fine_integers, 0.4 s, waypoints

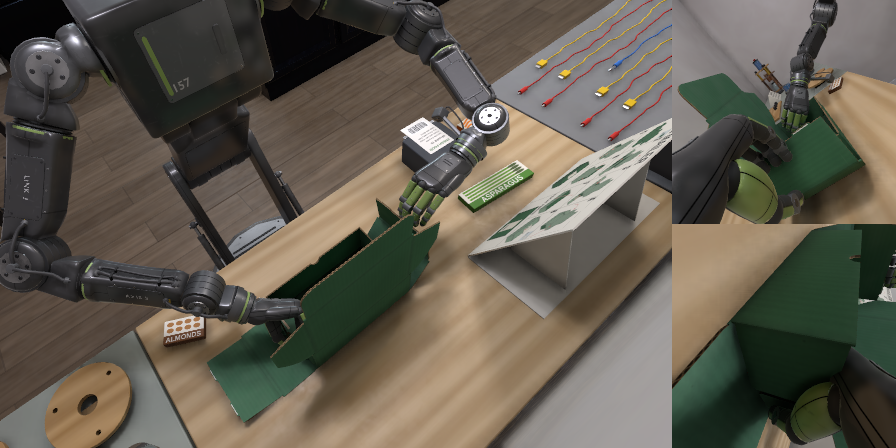R 513 -119 23, 76 -4 -65, 1 100 -5, 0, tips 15 34 124, 20 46 124, 4 50 123, -12 49 122, -28 50 110. L 461 207 125, 2 -48 -88, -4 87 -48, 35, tips 15 -23 124, 21 -71 125, 4 -74 125, -13 -72 122, -27 -74 109. Base. Camera 819 -171 807, -52 28 -81, 60 80 -10
51314,-11910,2298,-150,22837,-569,0,1484,3357,12356,1984,4611,12402,436,4999,12315,-1207,4893,12169,-2804,5010,10958,46093,20668,12489,-659,30273,-7806,3459,1487,-2313,12402,2105,-7124,12511,412,-7419,12515,-1268,-7167,12181,-2749,-7354,10929,0,0,0

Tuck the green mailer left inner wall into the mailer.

51344,-12058,1831,-144,22813,-586,0,1797,4960,11849,1962,4126,12103,439,4981,12304,-1146,4538,11998,-2795,5006,10959,46234,18170,13023,-656,30385,-7471,4808,1478,-1678,12403,2105,-7731,12512,366,-8268,12522,-1269,-7774,12183,-2751,-7958,10930,0,-3,0
